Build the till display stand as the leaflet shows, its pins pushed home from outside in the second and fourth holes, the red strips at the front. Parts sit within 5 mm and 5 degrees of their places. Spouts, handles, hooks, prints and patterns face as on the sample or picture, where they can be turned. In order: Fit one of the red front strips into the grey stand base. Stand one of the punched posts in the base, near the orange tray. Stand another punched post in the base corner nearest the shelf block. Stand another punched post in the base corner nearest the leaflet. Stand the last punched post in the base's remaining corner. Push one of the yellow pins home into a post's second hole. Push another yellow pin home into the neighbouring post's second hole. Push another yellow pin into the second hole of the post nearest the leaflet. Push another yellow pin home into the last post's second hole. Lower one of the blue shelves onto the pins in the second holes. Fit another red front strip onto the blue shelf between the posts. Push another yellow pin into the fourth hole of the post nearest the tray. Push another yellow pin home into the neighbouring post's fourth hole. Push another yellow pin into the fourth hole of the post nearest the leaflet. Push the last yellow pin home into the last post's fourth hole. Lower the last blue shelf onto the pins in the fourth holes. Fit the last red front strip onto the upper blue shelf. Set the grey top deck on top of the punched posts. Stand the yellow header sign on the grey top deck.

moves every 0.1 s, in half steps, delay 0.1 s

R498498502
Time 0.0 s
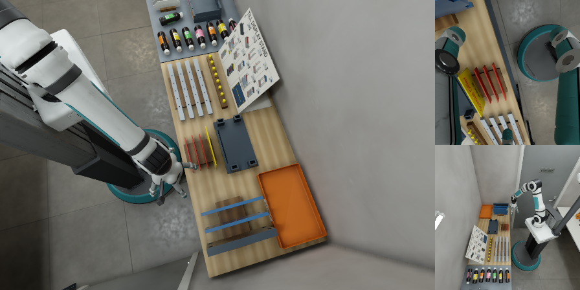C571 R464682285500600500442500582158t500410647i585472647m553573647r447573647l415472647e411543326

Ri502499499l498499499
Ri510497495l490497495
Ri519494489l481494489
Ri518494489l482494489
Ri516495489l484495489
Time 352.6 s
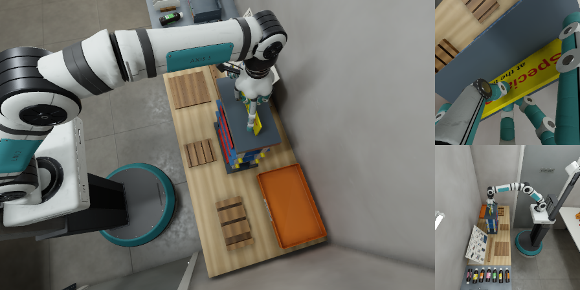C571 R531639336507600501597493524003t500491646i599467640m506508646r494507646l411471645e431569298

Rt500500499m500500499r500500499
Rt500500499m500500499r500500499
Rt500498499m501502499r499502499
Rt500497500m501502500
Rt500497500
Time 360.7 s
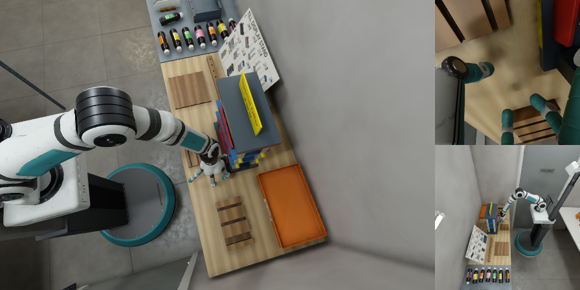C571 R505740295514596475554472421068t500458647i612464629m524534647r476534647l388464630e448591296

R494498497
hold
R502496499
R504494500
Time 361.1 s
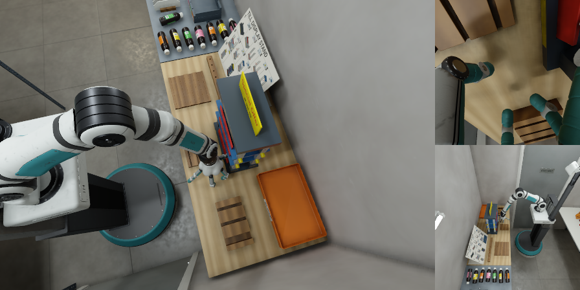C571 R504740295514596475554472421068t500458647i612464629m524534647r476534647l388464630e447591296

R504486500
R504480500
R504478500
R502484499
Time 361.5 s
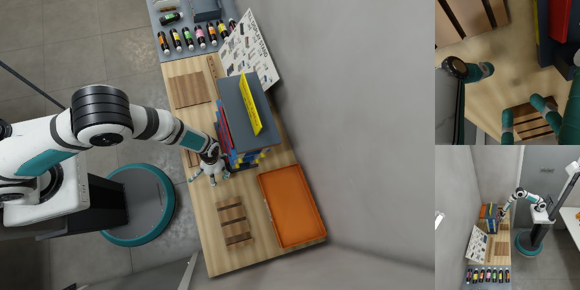C571 R505737295514596475554472421068t500458647i612464629m524534647r476534647l388464630e446589296

R499492498
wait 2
R496500497
R496506497
R496514497
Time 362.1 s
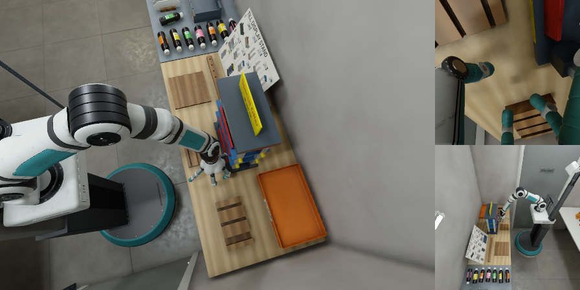C571 R505736295514596475554472421068t500458647i612464629m524534647r476534647l388464630e446588296

R496518497
R494514497
R492508498
R491504496
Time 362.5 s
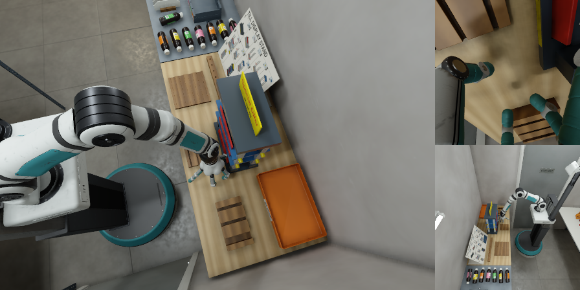C571 R505740295513596475554472421068t500458647i612464629m524534647r476534647l388464630e447591296

R491502496
hold
R496498497
hold
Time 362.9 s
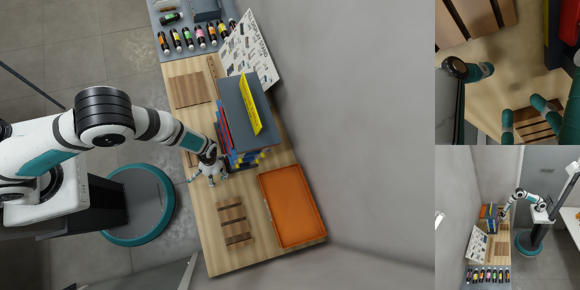C571 R503741294514596475554472421068t500458647i612464629m524534647r476534647l388464630e447591296

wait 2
R499498498
R502496499
R504490500
R504482500
R498470496
